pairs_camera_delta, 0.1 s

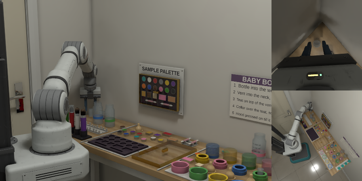R -251 99 2243, -3 91 41, 99 -2 11, 38. Base. Camera 613, 0 -98 -21

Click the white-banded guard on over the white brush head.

position x=+0 y=+20 z=+4 rotation rx=+0.1 ry=+0.0 rz=+0.0
